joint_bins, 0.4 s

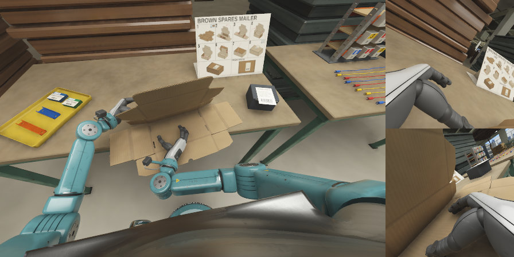R joints 36 -1 -86 84 -53 -104 170, 465 29 830, 92 28 -28, 32 -94 11, 86, tips 23 -2 125, 22 98 125, 9 102 125. L joints 24 20 -11 94 69 -41 34, 585 123 898, 17 -94 -31, -98 -18 1, 96, tips 20 14 122, 21 -95 127, 4 -99 125. Torso joints 267. Base. Head -10 56. Camera 152 -13 1310, 55 -10 -83, -18 -98 0

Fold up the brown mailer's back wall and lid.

128 128 128 128 128 128 128 229 128 128 128 128 128 128 128 128 128 132 124 131 116 143 134 115 118 129 102 130 128 143 131 128 137 128 128 128 128 128 128 128
